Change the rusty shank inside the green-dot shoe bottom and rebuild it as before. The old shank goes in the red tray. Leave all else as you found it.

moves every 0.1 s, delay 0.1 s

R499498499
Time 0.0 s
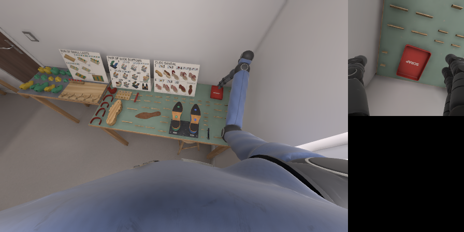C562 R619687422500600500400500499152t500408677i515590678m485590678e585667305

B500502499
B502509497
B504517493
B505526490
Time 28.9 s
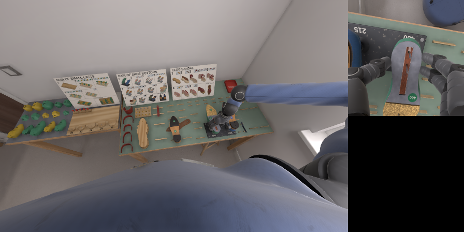C562 R581710338500600500403500476057t500460676i515539678m485539678e673576307

Rt500510498i500492499m500492499
hold
Ri500492499m500492499
hold
R499497499
R499494499
R499491499e503493498
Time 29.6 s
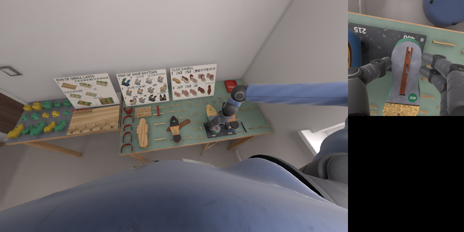C562 R581710338500600500403500476055t500461676i515538678m485538678e673576307

R499491499
R498493499
R498496499
hold
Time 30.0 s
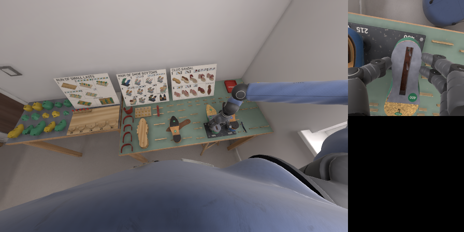C562 R581707338500600500403500476055t500461676i515538678m485538678e673574307

hold
hold
R499490499
R498481499
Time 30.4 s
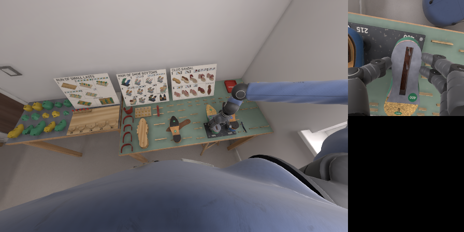C562 R581707338500600500403500476055t500461676i515538678m485538678e673574307

R494477499
R487479500
R473487502
R460495503e476506534
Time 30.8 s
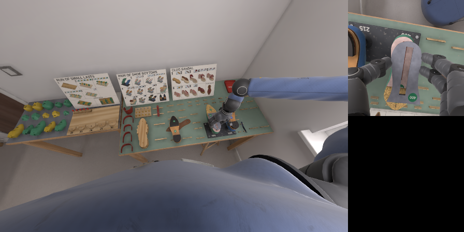C562 R577698339499600500403499476055t500461676i515538678m485538678e673571308

R453499504e470508540
R451500504e466510540
R453505504499500500500e465514536
R458513503498500500500e466515532
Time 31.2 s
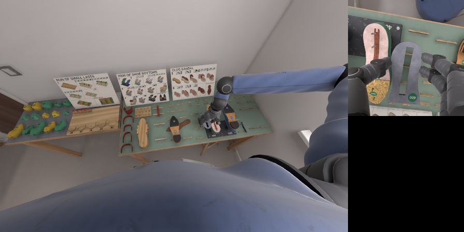C562 R559698340500600500403499476055t500461676i515538678m485538678e660575325

R470525502494501500500
R482535502489501499500
R494541502488500498500
R499541501488500499500
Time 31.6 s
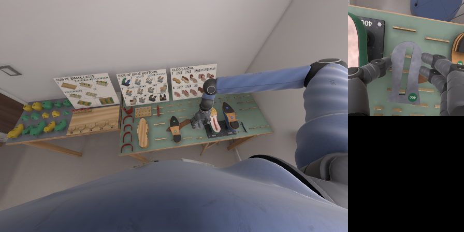C562 R548710342501599488403498477055t500461676i515538678m485538678e646582337

R501537500490500499500
R501530500492500499500e487515505
R500522500
R500515500499500500500
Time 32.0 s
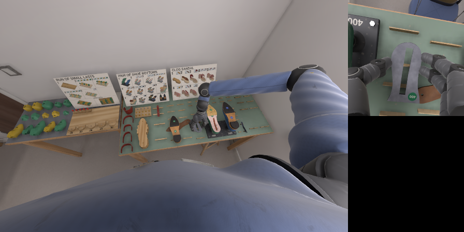C562 R549726341503597474403497477055t500461676i515538678m485538678e638591340

R499511499
R499510500
R499506499
hold
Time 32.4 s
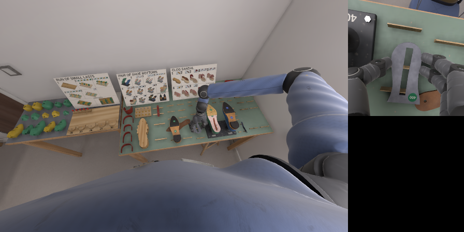C562 R549731342502596474403496477055t500461676i515538678m485538678e636595340

hold
Rt500505499i500496499m500496499
Rt500499500i500499500m500499500
Rt500498500i500502500m500501500
Rt500497500i500503500m500503500
Rt500496500i500504500m500504500
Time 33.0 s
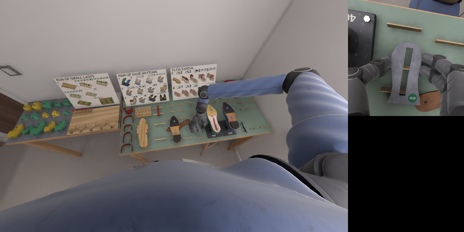C562 R549731342502597474403496478058t500459676i515540678m485540678e636595340

Rt500491500i500507500m500508500
Rt500490501
Rt500490501i500505500
Rt500492501
